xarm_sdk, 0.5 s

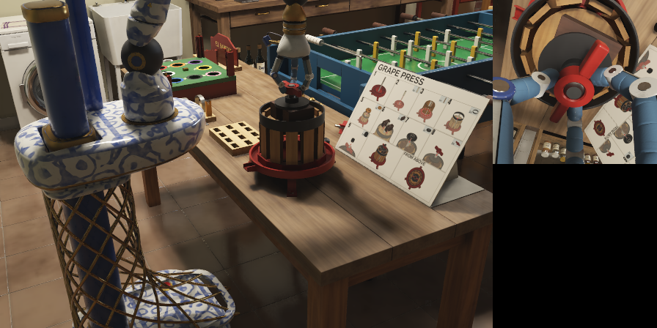R 405 -205 261, -2 2 -100, 99 -15 -3, 33, tips 0 -26 145, 22 11 146, -20 11 145. Base. Camera -336 -1342 707, 41 79 -45, 88 -48 -4
arm.set_servo_cartesian([405.3, -205.3, 260.9, -178.4, -0.9, 81.6])
arm.set_gripper_position(199)
arm.move_thumb(0.0, -26.2, 145.4)
arm.move_index(22.3, 11.5, 145.6)
arm.move_middle(-19.6, 11.0, 144.7)
base.move(0.0, 0.0, 0.0)

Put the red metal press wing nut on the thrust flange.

arm.set_servo_cartesian([405.3, -204.5, 260.6, -178.4, -0.8, 81.7])
arm.set_gripper_position(578)
arm.move_thumb(0.0, -68.1, 146.2)
arm.move_index(48.5, 27.3, 148.7)
arm.move_middle(-46.2, 26.8, 148.9)
